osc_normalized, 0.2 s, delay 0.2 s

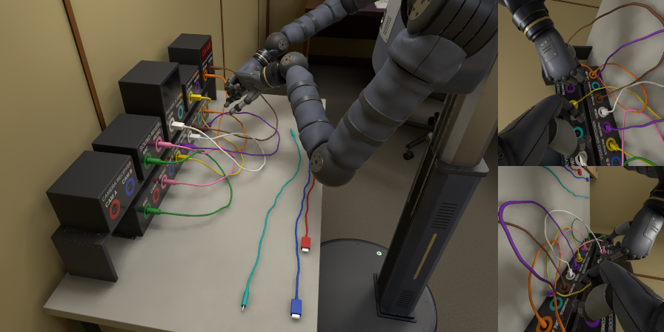R 521 -200 135, 75 5 -66, -7 100 0, 10, tips 13 29 124, 17 64 126, 6 43 74, -10 41 66, -21 39 60. L 490 -66 171, 63 42 -65, -56 83 -1, 15, tips 15 -26 124, 15 -68 125, 6 -43 74, -10 -41 66, -22 -39 60. Base. Camera 266 829 673, 15 -78 -61, -98 -18 0

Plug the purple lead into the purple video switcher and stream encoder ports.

[0.026, 0.000, -0.127, 0.000, 0.000, 0.000, 0.80, 0.013, 0.000, -0.001, 0.000, 0.000, 0.000, 0.000, 0.000, 0.000, 0.000, 0.000, 0.000, 0.000, 0.000, 0.000, 0.000, 0.000, 0.000, 0.000, 0.000, 0.000, 0.70, 0.000, 0.000, 0.000, 0.000, 0.000, 0.000, 0.000, 0.000, 0.000, 0.000, 0.000, 0.000, 0.000, 0.000, 0.000, 0.000, 0.000, 0.000]
